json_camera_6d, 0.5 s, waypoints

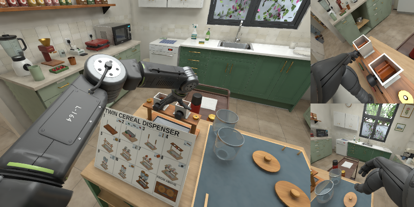R 517 17 316, -37 45 81, 48 -66 58, 26, tips 12 20 104, 20 58 105, 5 59 106, -8 34 55, -18 32 50. L 101 25 679, 33 75 58, 80 11 -60, 81, tips 12 31 89, 18 -110 90, 3 -110 92, -11 -109 89, -27 -102 73. Base. Head 25 36. Camera 655, 0 -81 -59
{"right": {"position": [0.517, 0.017, 0.316], "rotation": [-0.794, -0.608, -0.029, 0.481, -0.656, 0.581], "gripper": 0.026, "thumb": [0.012, 0.020, 0.104], "index": [0.020, 0.058, 0.105], "middle": [0.005, 0.059, 0.106], "ring": [-0.008, 0.034, 0.055], "little": [-0.018, 0.032, 0.050]}, "left": {"position": [0.101, 0.025, 0.679], "rotation": [0.509, -0.654, 0.559, 0.796, 0.111, -0.595], "gripper": 0.081, "thumb": [0.012, 0.031, 0.089], "index": [0.018, -0.110, 0.090], "middle": [0.003, -0.110, 0.092], "ring": [-0.011, -0.109, 0.089], "little": [-0.027, -0.102, 0.073]}, "base": [0.000, 0.000, 0.000], "head": [0.433, 0.629]}

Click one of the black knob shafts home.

{"right": {"position": [0.517, 0.017, 0.316], "rotation": [-0.794, -0.608, -0.028, 0.482, -0.656, 0.581], "gripper": 0.026, "thumb": [0.012, 0.019, 0.104], "index": [0.020, 0.058, 0.105], "middle": [0.006, 0.059, 0.106], "ring": [-0.009, 0.034, 0.056], "little": [-0.017, 0.032, 0.050]}, "left": {"position": [0.094, 0.031, 0.661], "rotation": [0.690, -0.584, 0.428, 0.664, 0.276, -0.695], "gripper": 0.081, "thumb": [0.012, 0.026, 0.094], "index": [0.018, -0.104, 0.094], "middle": [0.004, -0.106, 0.094], "ring": [-0.011, -0.105, 0.092], "little": [-0.025, -0.102, 0.073]}, "base": [0.000, 0.000, 0.000], "head": [0.433, 0.629]}
